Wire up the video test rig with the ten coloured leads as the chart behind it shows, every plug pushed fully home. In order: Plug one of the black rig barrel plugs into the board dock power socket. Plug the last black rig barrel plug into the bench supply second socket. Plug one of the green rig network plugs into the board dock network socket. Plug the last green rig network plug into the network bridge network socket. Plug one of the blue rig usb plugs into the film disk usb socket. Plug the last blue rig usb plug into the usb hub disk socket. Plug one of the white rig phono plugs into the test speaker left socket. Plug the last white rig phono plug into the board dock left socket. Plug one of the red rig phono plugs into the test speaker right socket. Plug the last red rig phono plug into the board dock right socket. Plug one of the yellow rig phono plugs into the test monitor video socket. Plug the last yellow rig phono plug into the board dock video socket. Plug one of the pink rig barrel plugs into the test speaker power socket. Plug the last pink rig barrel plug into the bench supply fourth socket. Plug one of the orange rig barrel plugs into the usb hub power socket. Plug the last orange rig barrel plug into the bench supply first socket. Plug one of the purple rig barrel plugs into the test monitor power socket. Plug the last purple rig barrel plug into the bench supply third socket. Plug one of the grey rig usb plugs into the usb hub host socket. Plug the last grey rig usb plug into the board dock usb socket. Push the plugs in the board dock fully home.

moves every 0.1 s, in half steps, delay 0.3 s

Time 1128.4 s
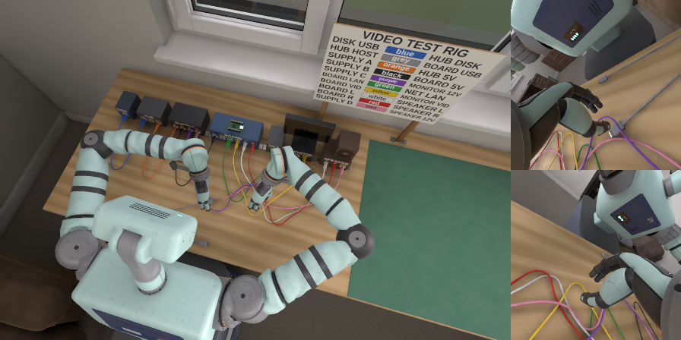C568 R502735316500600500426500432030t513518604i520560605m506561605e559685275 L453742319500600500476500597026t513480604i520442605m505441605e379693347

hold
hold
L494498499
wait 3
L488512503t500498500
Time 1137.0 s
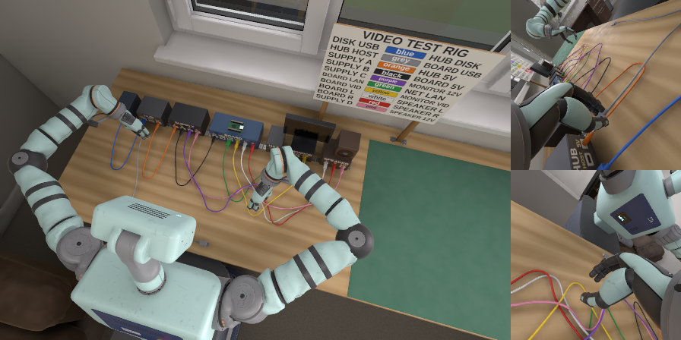C568 R501735316500600500426500432030t513518604i520560605m506561605e559685275 L388743386502600503407501536009t513473605i520452605m506450606e335692331

L503504501t501480493i499508497m498512495
L501496497503500501500t500483495i499506498m498510496
L501496497t500483494
hold
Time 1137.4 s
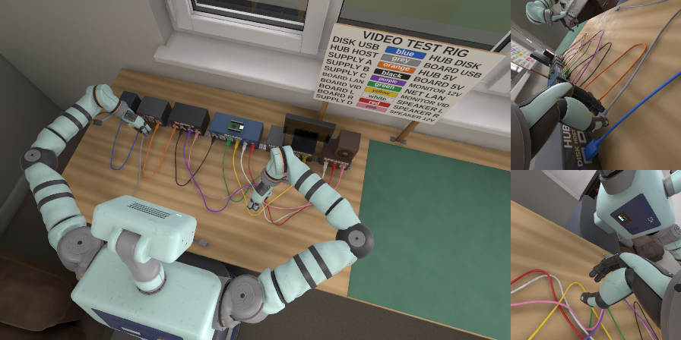C568 R501735316500600500426500432030t513518604i520560605m506561605e559685275 L387749391502600503406501533009t513473605i520452605m506450606e338694334

hold
hold
hold
hold
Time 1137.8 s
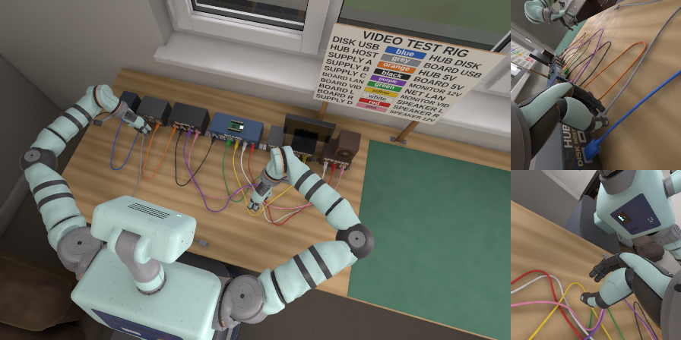C568 R501735316500600500426500432030t513518604i520560605m506561605e559685275 L387749391501600504406500533009t513473605i520452605m505450606e337694333

hold
L502496496
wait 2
L501496497
hold
L502496499500502500500
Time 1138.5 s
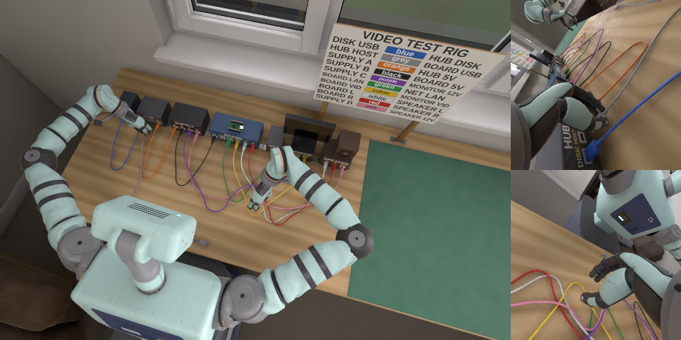C568 R501735316500600500426500432030t513518604i520560605m506561605e559685275 L388749391501600504406500533009t513473605i520452605m505450606e337694333

L505496508496510498500
L509496521493518497500
L510496522493518497500
L510496520495514496500t500482493i498509496m500512494
L507496514t500484494i498508497m500511495
L505494508500502500500t500482493m500512494
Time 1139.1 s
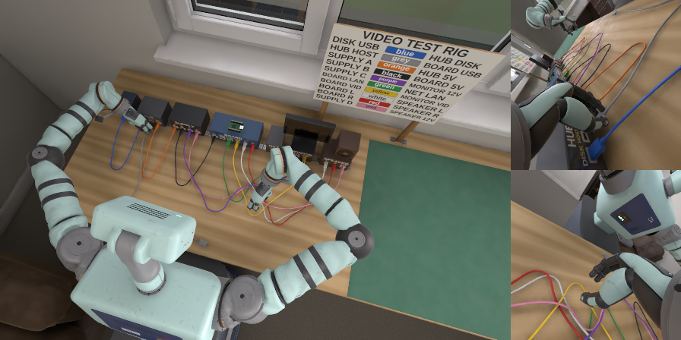C568 R501735316500600500426500432030t513518604i520560605m506561605e559685275 L389749394503600500409503541009t513473605i520452605m505450606e346696339

L503494505t500483494m500510495
L502498503
L501498502t500481494m499511495
Lt500479492i498509496m499512494
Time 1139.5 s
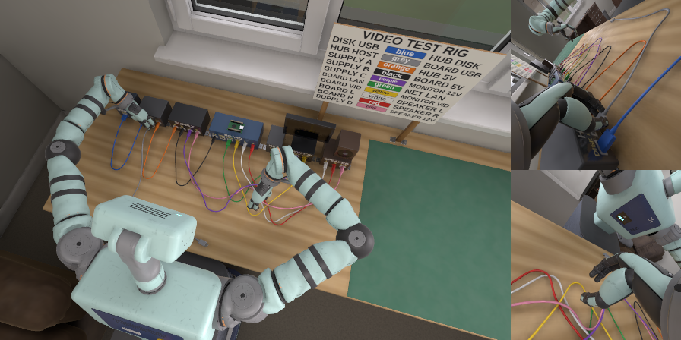C568 R501735316500600500426500432030t513518604i520560605m506561605e559685275 L390749398505600497411506545009t513473605i520452605m505450606e352697342

Lt500477492i498510496m499513494
Li498511496
hold
Lt499478491m499514493
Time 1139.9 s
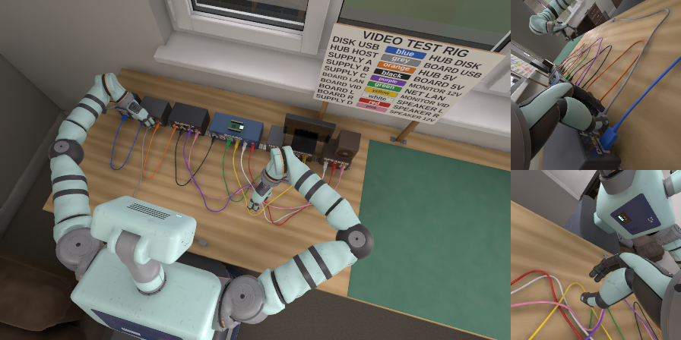C568 R501735315500600500426500432030t513518604i520560605m506561605e559685275 L390748398505600497411506546009t514472605i520452605m505450606e354697342

hold
hold
L499498503
L499498506
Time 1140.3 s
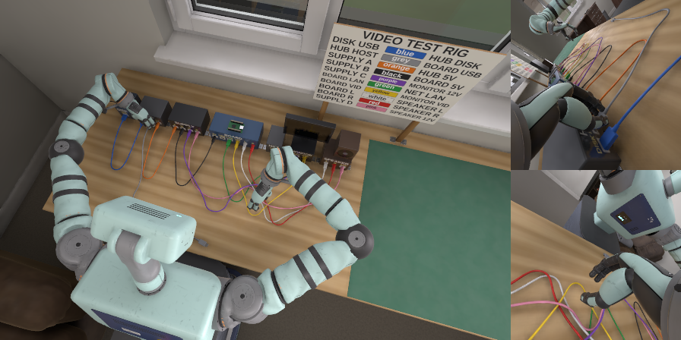C568 R501735315500600500426500432030t513518604i520560605m506561605e559685275 L390748398505600497411506546009t514472605i520452605m506449607e354697342

L498496508
L498496511
L494500513t499480492
L491500515t501479491i497511495m498515493
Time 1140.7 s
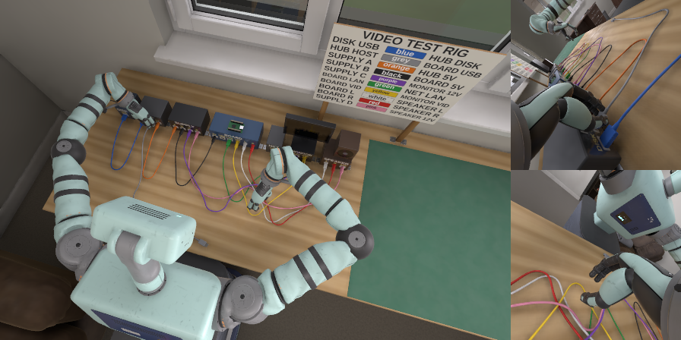C568 R501735315500600500426500432030t513518604i520560605m506561605e559685275 L390748399505600497411506546009t514471605i521451606m506449607e356698343

L493500514
L496500512
L498500508
L501500504
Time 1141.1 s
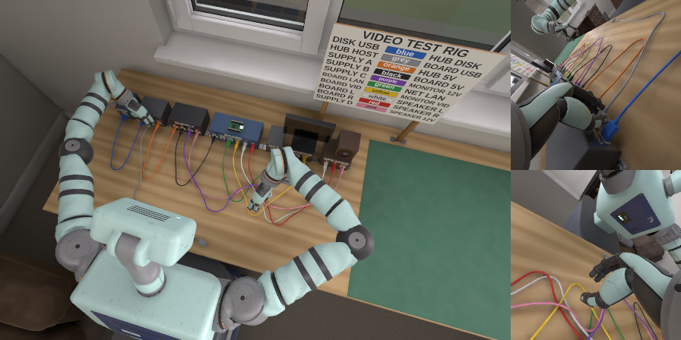C568 R502735315500600500426500432030t513518604i520560605m506561605e559685276 L389748401505600497411506546009t515468604i523448606m506445608e361699345

L503500498
L505498490
L505496490
Li497512496m499515493
